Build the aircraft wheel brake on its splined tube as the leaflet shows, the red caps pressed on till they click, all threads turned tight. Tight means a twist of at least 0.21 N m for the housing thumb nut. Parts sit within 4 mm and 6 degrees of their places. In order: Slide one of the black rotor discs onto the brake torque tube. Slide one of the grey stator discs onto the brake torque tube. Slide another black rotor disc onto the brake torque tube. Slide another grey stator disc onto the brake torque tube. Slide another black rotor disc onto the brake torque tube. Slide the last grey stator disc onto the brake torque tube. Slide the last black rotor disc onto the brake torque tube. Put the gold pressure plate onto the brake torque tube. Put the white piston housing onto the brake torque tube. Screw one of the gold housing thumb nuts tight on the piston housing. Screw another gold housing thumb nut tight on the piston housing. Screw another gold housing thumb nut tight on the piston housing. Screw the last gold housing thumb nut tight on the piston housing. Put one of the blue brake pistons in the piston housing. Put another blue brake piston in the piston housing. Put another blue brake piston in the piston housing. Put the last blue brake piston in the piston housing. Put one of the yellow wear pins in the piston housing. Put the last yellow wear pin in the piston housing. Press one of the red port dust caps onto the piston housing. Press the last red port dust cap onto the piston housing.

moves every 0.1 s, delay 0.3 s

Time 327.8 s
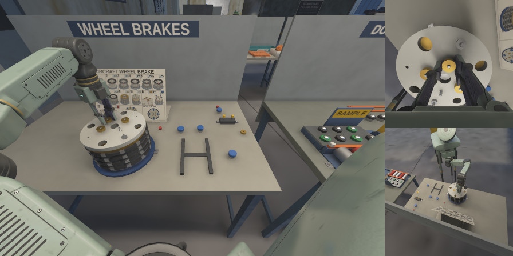C540 R412583365500600501551500586027e414544277 E466540

R499500499499556501500
R498500499499556501500
R498500500499556501500
R498500500500555501500
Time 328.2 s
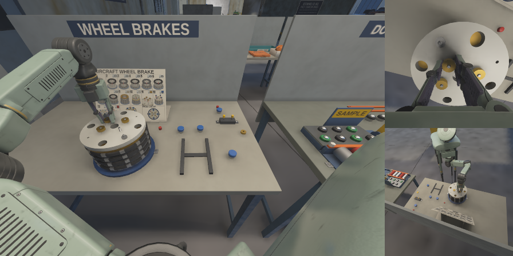C540 R412583365500600500598500521027e413548278 E466540

R498500500500556501500
R498500500500555501500e501497500
R498500501500556501500
R498500501500555501500
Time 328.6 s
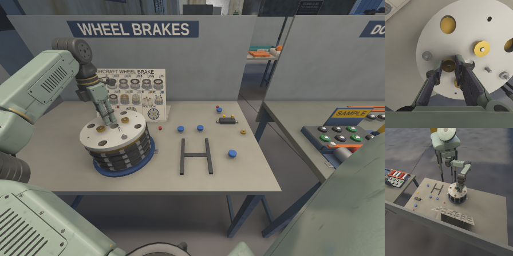C540 R412583365500600500581500441027e412551279 E466540

R498500501500554501500
R499500501500555501500e501497500
R499500501500556501500e501493498
R499500501500555501500
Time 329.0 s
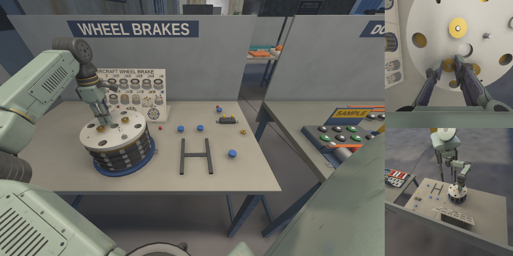C540 R412583365500600500510500401027e412551280 E466540

R499500501500555501500
R499500501500555500500
R500500501500552500500
R500500501501532500500
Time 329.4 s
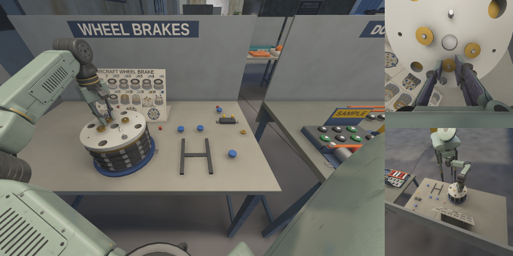C540 R412583365500600500433500425027e412551280 E466540

hold
R500500500500496500500
hold
hold
